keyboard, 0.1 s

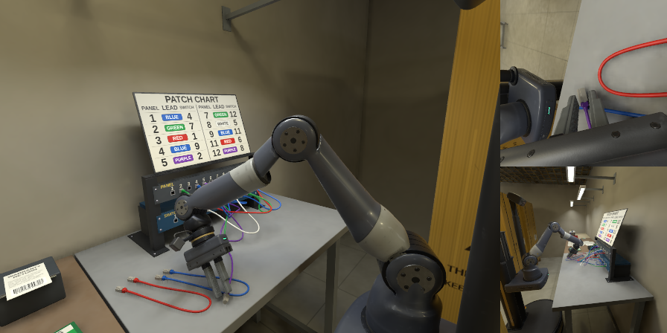R -82 426 527, 39 77 -50, -87 49 9, 18. Base. Camera 1298, -1 22 97, 100 3 0

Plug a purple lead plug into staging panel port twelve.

> r2 j4 z4
